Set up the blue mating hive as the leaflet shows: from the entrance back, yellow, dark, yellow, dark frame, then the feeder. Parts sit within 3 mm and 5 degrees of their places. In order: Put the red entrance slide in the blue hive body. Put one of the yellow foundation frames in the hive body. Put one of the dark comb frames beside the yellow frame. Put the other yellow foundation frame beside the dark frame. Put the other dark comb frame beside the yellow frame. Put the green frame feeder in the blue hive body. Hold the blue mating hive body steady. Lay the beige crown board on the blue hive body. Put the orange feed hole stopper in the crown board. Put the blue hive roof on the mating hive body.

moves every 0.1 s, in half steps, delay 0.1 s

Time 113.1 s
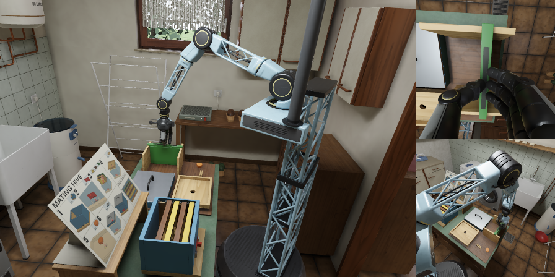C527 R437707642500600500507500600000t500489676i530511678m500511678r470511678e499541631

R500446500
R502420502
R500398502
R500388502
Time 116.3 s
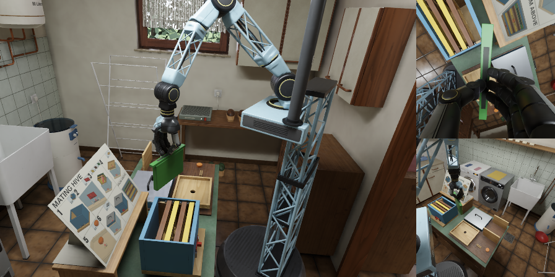C527 R460653516500600500413500550000t500489676i530511678m500511678r470511678e512495571

R487498389500472502500e476532450
R487498389500472502500
R486498386498472500500
R485498388498472500500
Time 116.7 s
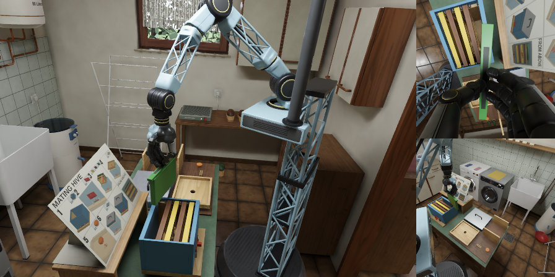C527 R457653493500600500405500531000t500489676i530511678m500511678r470511678e506502560

R487498393500474502500
R488500397500476502500e479542446
R491504412498478502500
R492510435498482502500
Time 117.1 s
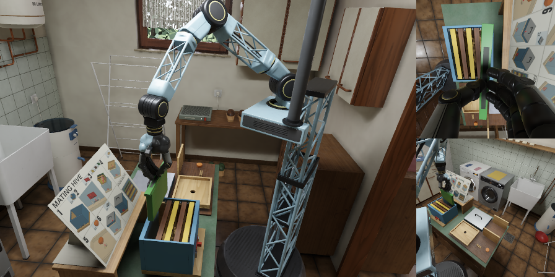C527 R454653471500600500401500513000t500489676i530511678m500511678r470511678e502510548

R496516464
R500518484500496502500
R501514496
hold
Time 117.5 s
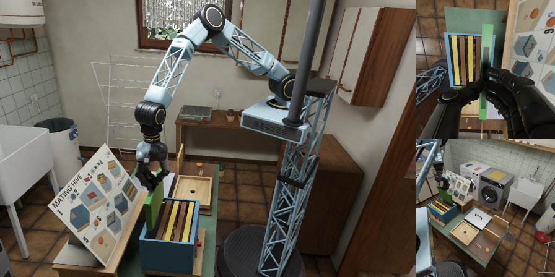C527 R453657463499600500400499507000t500489676i530511678m500511678r470511678e499516542

hold
hold
hold
hold
R500512500500500498500
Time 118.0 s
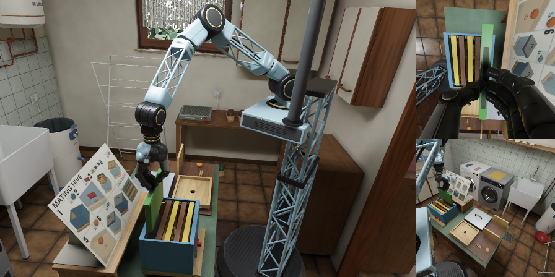C527 R453657463499600500400499507000t500489676i530511678m500511678r470511678e499517542

R502528498
R502554498
R502570498498502500500
R502580500e476550487
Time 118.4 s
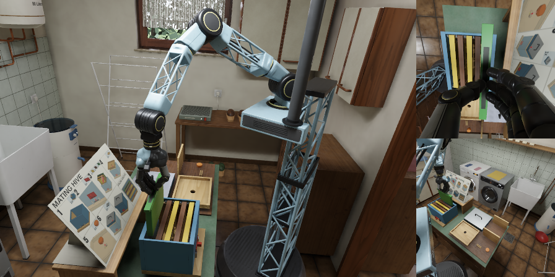C527 R453665463500600500400500507000t500489676i530511678m500511678r470511678e497520540

R502582502498500502500e476552489
R502584502498500502500
R504582501498500502500
R502572500498500502500
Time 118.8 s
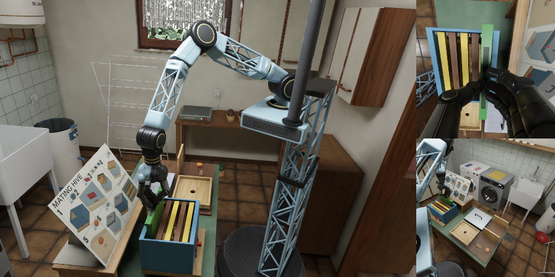C527 R453682463500600499400500508000t500489676i530511678m500511678r470511678e492531537

R502558500
R500540502498500502500
R502526502
hold
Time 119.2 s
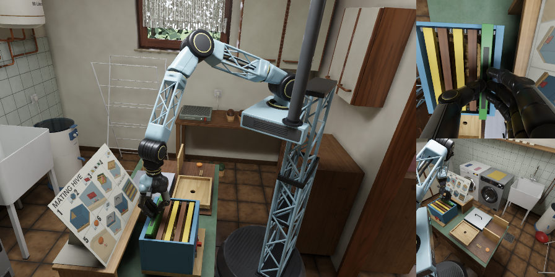C527 R453694463500600497400500507000t500489676i530511678m500511678r470511678e490539534

R502502500
hold
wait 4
R500500502
R500502502
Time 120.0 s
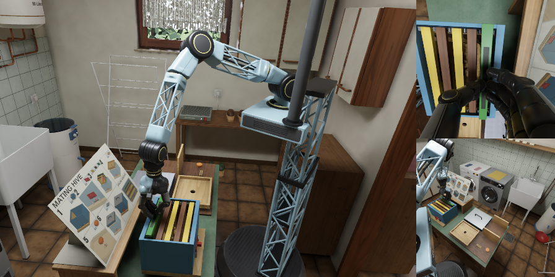C527 R453695463499600497400500507000t500489676i530511678m500511678r470511678e490540533

R500506502498500500500
R500508502
R499506504
R501504506
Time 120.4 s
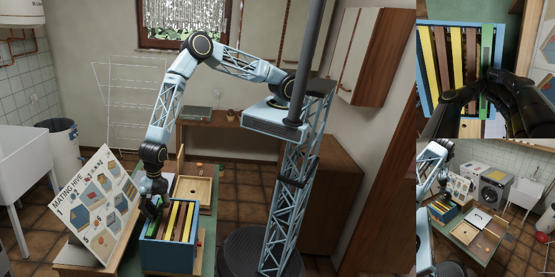C527 R453696463500600496400500507000t500489676i530511678m500511678r470511678e489541534

R501504506502500500500
R501506504
R500508500502500500500
R500508498502500500500
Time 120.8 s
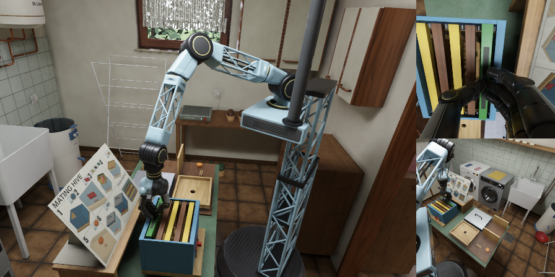C527 R453698464500600497400500507000t500489676i530511678m500511678r470511678e489542533

R502506498502500500500
R502506498502500498500
R500506500
R498504500502500500500
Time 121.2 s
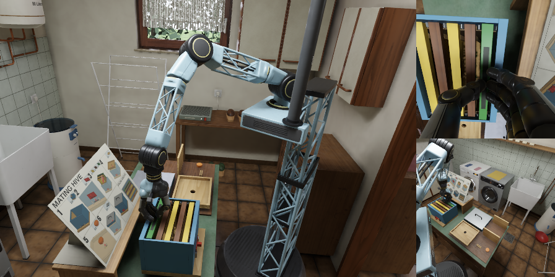C527 R453700464500600499400500507000t500489676i530511678m500511678r470511678e489543532

R500502500
hold
hold
R500502500t500518491i500490496m500490496r500491497
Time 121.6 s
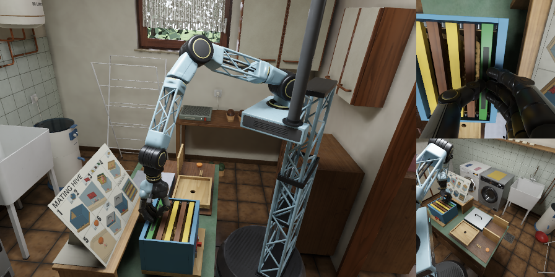C527 R453700464500600499400500507000t500488676i530511678m500511678r470511678e489544531

Rt500509495i500495498m500495498r500496498
Rt500500499i500501500m500501500r500501500
Rt500496500i500503500m500503500r500503500
Rt500496500
Ri500504500m500504500r500504501
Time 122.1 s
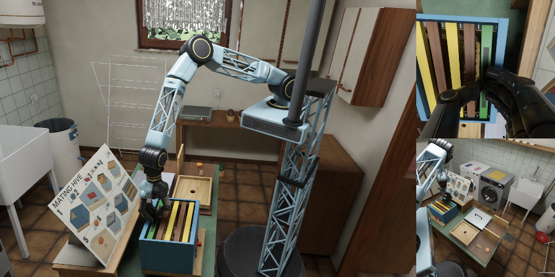C527 R453700464500600499400500507001t500487676i530511678m500511677r470511677e489544531

Ri500504501m500504501
Ri500504501m500504501
Rr500504501
Rr500504502
Ri500504502m500504502r500504502
R498494500500502500500r500504502
R498484500500508500500m500504502
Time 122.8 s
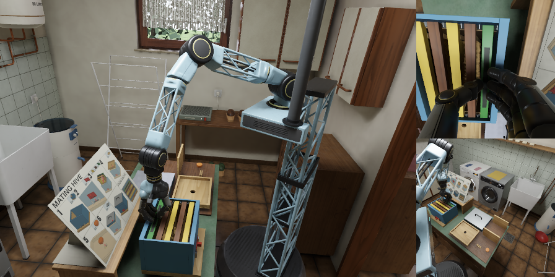C527 R453700464500600500400500507005t500484676i530513677m500513677r470512678e489544531

R500474500500516500500i500503501e505482505
R506468501500526500500i500499500m500499500r500499500
R508470502500534500500i500498499m500498499r500498499
R512478501500538500500
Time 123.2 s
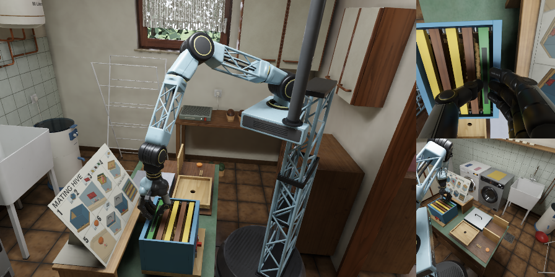C527 R453696464500600499402500518009t500484676i530516679m500516679r470516679e490540531

R515486499500540498500m500498499
R516490500500540498500
R518494502500540500500
R518496500502538500500
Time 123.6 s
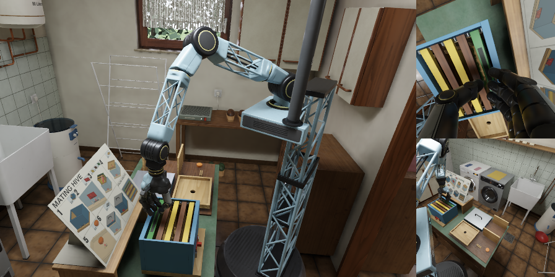C527 R456692463500600499411501545006t500484676i530514678m500514678r470514678e494535528

R516496500502538500500e514486481
R516498500500540500500
R516498501500540500500
R518498500500540500500
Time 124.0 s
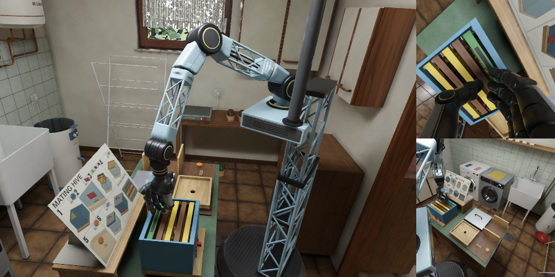C527 R459692463500600499427500568006t500484676i530514678m500513678r470514678e497531524

R519496498500538500500
R516498500500538500500
R518498500500538498500
R518498500500540498500
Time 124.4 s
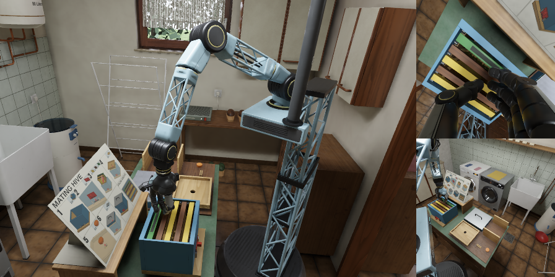C527 R463691463500600499449501586006t500484676i530514678m500513678r470514678e501528519

R516498500500540500500
R516498500500540500500
R518498502502538500500e518490481
R516498500502536500500
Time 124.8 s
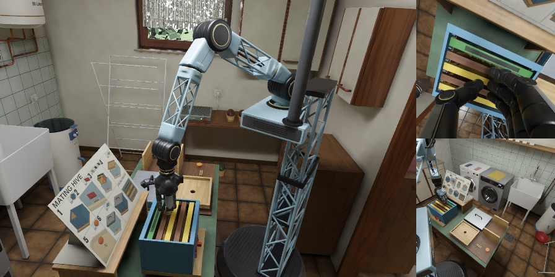C527 R467691463500600499475501597006t500484676i530514678m500513678r470514678e505526514

R514498501500534500500
R513498499500528500500
R510498500500522500500
R506498499500514500500
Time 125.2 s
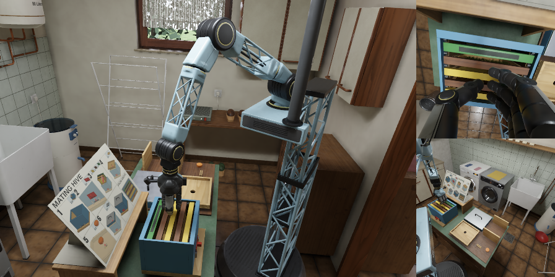C527 R470691463500600499499501600006t500484676i530514678m500513678r470514678e509524511

R504498501500508500500
hold
hold
hold
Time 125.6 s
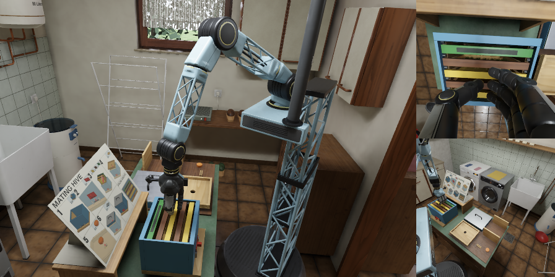C527 R471691463500600499506501600006t500484676i530514678m500513678r470514678e510523510

Rt500495502i500505502m500505502r500505502
Rt500470507i500531506m500531506r500531506
Rt500433501i500563502m500564502r500563502
Rt500417488i500588485m500588485r500588485
Rt500430480i500572478m500572478r500572478
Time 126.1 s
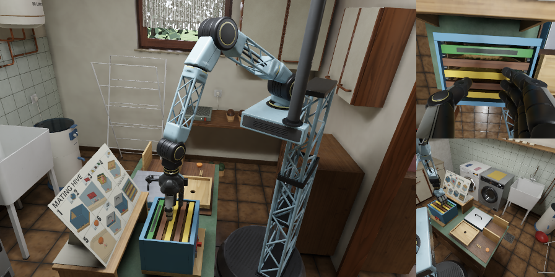C527 R471691463500600499506501600091t500444682i530558684m500558684r470558684e510524510

Rt500454478i500542480r500542480
Rt500474483i500519487m500519487r500519487
Rt500486489i500508494m500508494r500508494
Rt500493494
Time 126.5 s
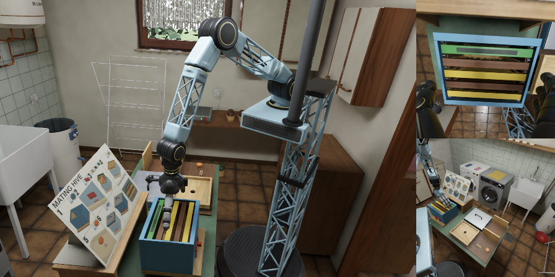C527 R471691463500600499506501600152t500387661i530616662m500616662r470616662e510524510

Rt500495496
R502500509t500505505i500496502m500495503r500496502
R506500522500500502500t500510509i500492504m500491505r500492504
R508498547501500504500t500513511i500490507m500489508r500489507
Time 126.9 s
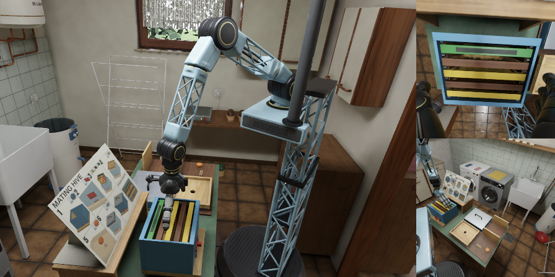C527 R471691463500600499506501600152t500383659i530616662m500615662r470616662e510523510

R515496573501500506500t500513510i500489508m500489508r500489508
R519494592500500510500t500513509i500489508m500489508r500489508
R520494605502500511500t500507505i500489508m500488508r500489508
R522494607502500511500t500507504i500493504m500494504r500494504
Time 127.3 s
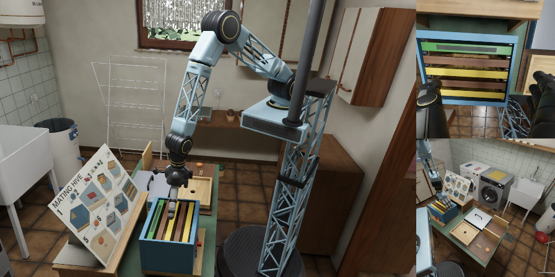C527 R474690479494600499506501600152t500398670i530603671m500602671r470603671e512518512

R522496607502500511500t500505503i500493504m500494504r500494504
R522496607502500511500i500497501m500498501r500498501
R522494607502500511500t500510504i500494502m500494502r500495502
R519494609502500511500t500501500i500498501m500498500r500497501
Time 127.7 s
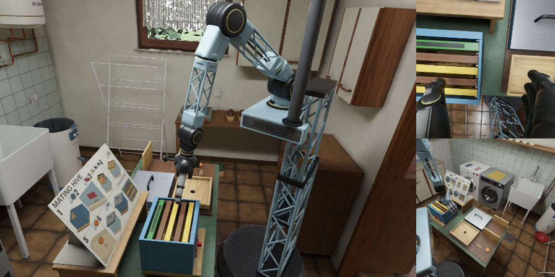C527 R478689501487599499506501600152t500403674i530596675m500595676r470596675e517511514

R521498609504500511500t500504502i500499501m500496502r500496502
R519506609502502509500t500497499m500501500r500500501e505504485
R520514605503502507500t500498499e490516492
R519528602502500502500e470530506
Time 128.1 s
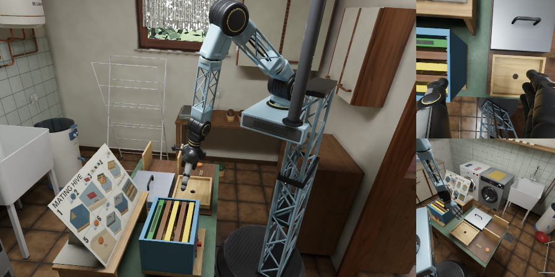C527 R482690523480598500506501600152t500406675i530594676m500593677r470594676e518509514

R517542600502500498500e453542520
R517556592501500494500e437554535
R515566583500502490500m500501500e428562548
R514574577499502487500
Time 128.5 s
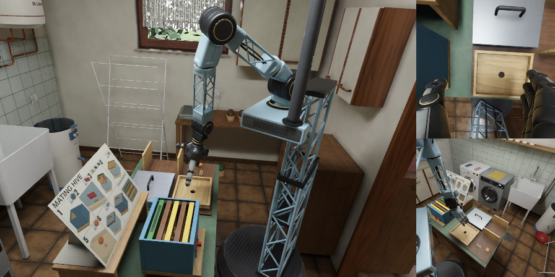C527 R486699543482598501506500600152t500404674i530594676m500593676r470594676e509517518

R511578572499500485500
R511582564499500485500
R509586551499500485500e436580566
R506582536499500487500
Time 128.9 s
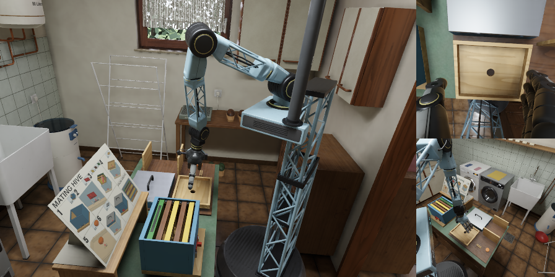C527 R488716557492600500506500600152t500404674i530594676m500594676r470594676e494532532

R504570521500500490500
R502552511499500494500
R503536505499500496500
R502520502
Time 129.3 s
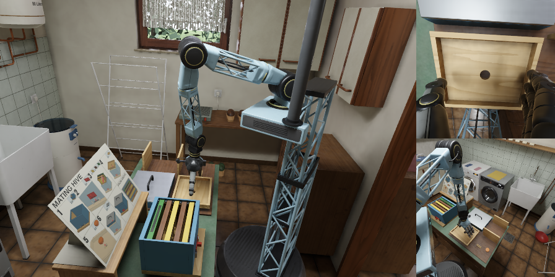C527 R489730561499600500506500600152t500404674i530594676m500594676r470594676e485546542

R498508500
hold
hold
R502500500
hold
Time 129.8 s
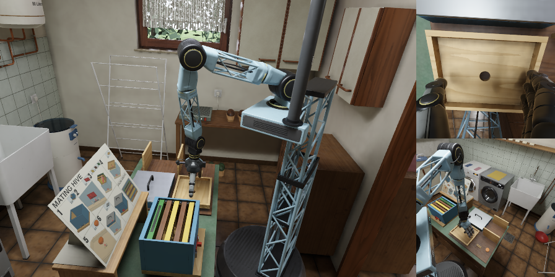C527 R489731561499600499506501600152t500404674i530594676m500594676r470594676e484548544

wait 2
R500512498
R499524496502500498500
R499534496
R499534496
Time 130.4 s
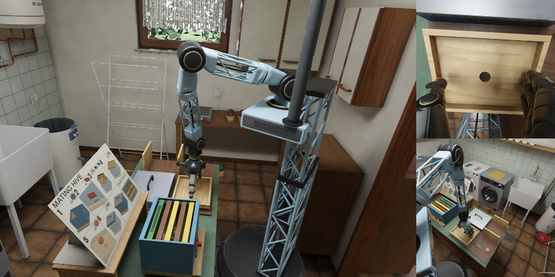C527 R489734561499600500506500600152t500404674i530594676m500594676r470594676e483551543

R500530500
R500522500e500528484
R500512500e501516486
Re502508492
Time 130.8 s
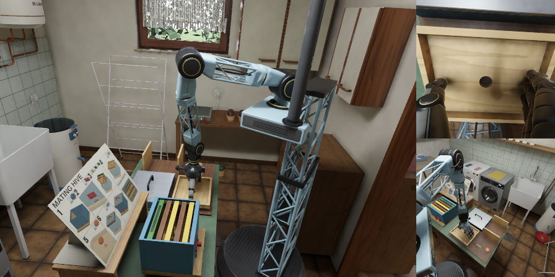C527 R489740560500600500507500600152t500404674i530594676m500594676r470594676e482557541

hold
hold
R500504502t500499499i500501499m500500499r500500499
R500510502t500495497i500504497m500504497r500504497
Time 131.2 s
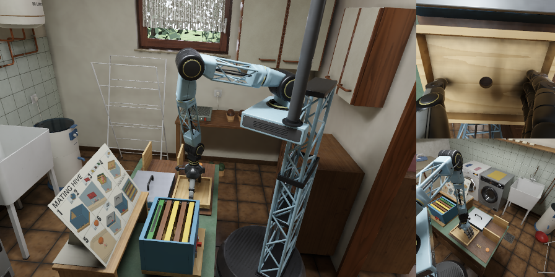C527 R489741560500600500506500600152t500404674i530594676m500594676r470594676e482558540

R500512502t500491495i500508495m500508495r500508495
R500514500t500487492i500513492m500513492r500513492
R502514500t500484489i500516489m500514490r500513490
R502514500t500483486i500517487m500515488r500514488
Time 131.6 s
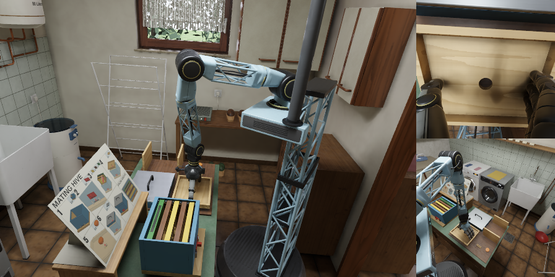C527 R489742560500600500506500600152t500396669i530601671m500602671r470602672e482559540

Rt500481482i500515489m500516487r500517486
R502510500t500478479i500518488m500519486r500519486
Rt500475477i500520486m500521485
Rt500472476m500522485r500519487
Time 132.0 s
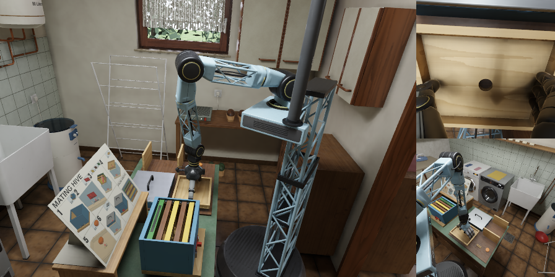C527 R489743560499600499506501600152t500394664i530608666m500608665r470608665e482561540

Rt500470474i500522484m500522483r500520485
Rt500468473i500523483m500523483r500522484
Rt500465470i500524481m500525480r500524482
Rt500464469i500526479m500526479r500525481
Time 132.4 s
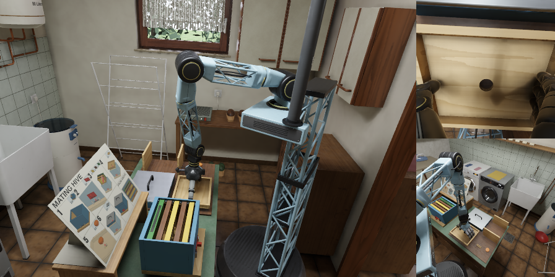C527 R489743560499600499506501600152t500396663i530610666m500610666r470610665e482561540

Rt500463468i500527477m500528477r500527478
R503508505504500499500t500462468i500528475m500529474r500528476
R503510507t500461467i500529471m500528473r500529473
R503506507t500458464i500530469m500530471r500528473
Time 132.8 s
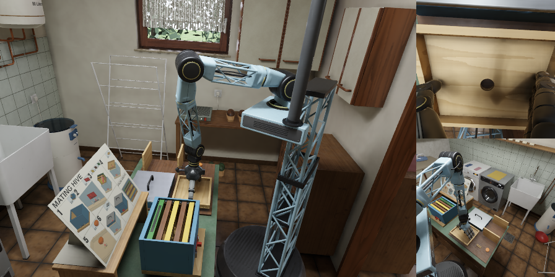C527 R489743559499600499506501600152t500398665i530610669m500610668r470611668e482560540

R503496507t500457462i500531468m500531469r500530470
R501476504t500456461i500531466m500531467r500531468
R500450502t500455459i500530466m500531466r500531466
R499424496t500452457i500527469m500529468r500531466
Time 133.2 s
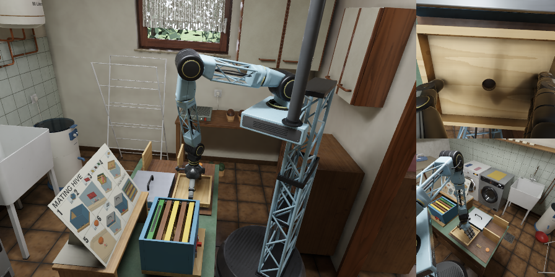C527 R489740560500600500507500600152t500402668i530614666m500614666r470614666e482559541

R498406489i500524471m500526470r500528468e525402509
R494396482500500500500i500522473m500523473r500526470e531390517
R491390474i500519475m500522473r500523473e537384527
R490392471t500450456i500517477m500519477r500522474e543386536
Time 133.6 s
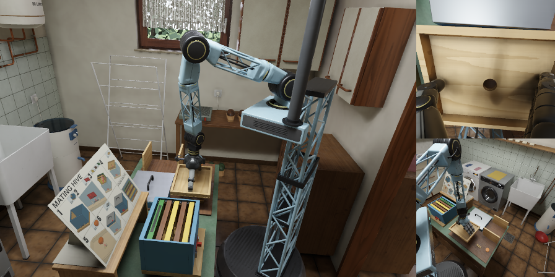C527 R488721557499600501506500600152t500403668i530615665m500615665r470615665e487540542

R489392467498500500500t500451458i500516478m500518477r500520476
R489396459t500451457i500516478m500517478r500518477
R487402446498500502500i500517477m500518478r500518478
R483418429i500518476m500518477r500518477
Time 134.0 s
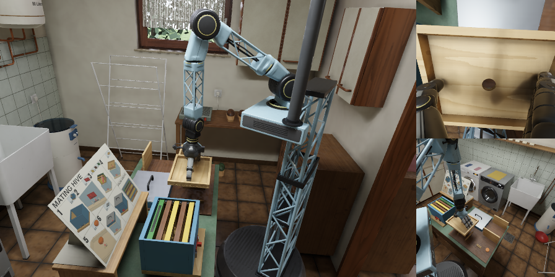C527 R486699550498600500507500600152t500401668i530613667m500613667r470613667e497517549

R482440412t500453457i500518476m500519477r500519477
R481460400498500500500i500518476m500519477r500519477
R480480393i500518476m500519477r500519477
R481494389498498502500t500454457i500519476m500519477r500519477
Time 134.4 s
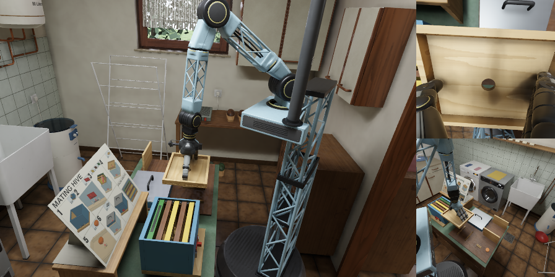C527 R482688531497600499507501600152t500400667i530612667m500612667r470612667e505506548

R484502388498498502500t500454457i500519475m500519476r500519476e503516447
R483502390t500454457i500519475m500519476r500519476
R481502391498500502500i500519475m500519476r500519476
R483502390t500454457i500519475m500519476r500519476
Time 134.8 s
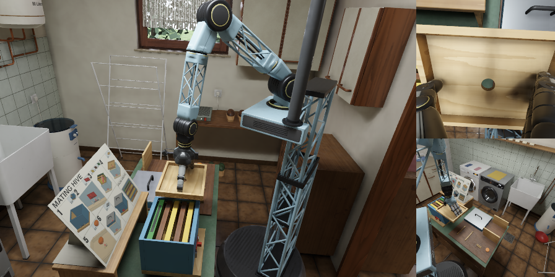C527 R478688509497600499506502600152t500399666i530612668m500612668r470612668e506509537

R483504390i500519475m500520476r500520476
R484502388497500503500t500454458i500519475m500520476r500520476
R483502390i500519475m500520476r500520476
R485502392i500519475m500520476r500520476
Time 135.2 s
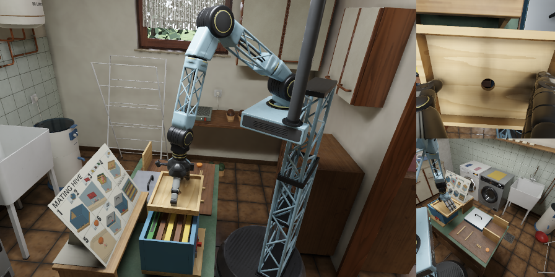C527 R474689486496600498507503600152t500399666i530611668m500611668r470611668e507514525

R482502396i500520475m500520476r500520476
R483508408t500454458i500520475m500520476r500520476
R487516428i500519475m500520476r500520476e513530448
R494522452497498503500i500520475m500520476r500520476
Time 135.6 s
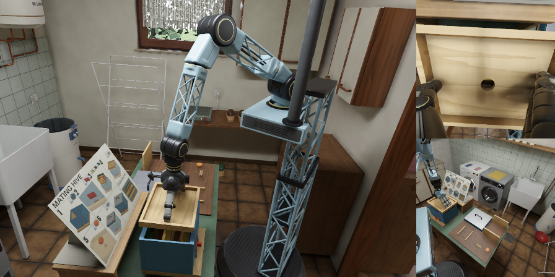C527 R470691465496600498507503600152t500398666i530611668m500611668r470611668e509521514

R497522477i500520475m500520476r500520476
R499518496t500455458i500520475m500520476r500520476
R500508502i500520475m500520476r500520476
Rt500455458i500520475m500520476r500520476
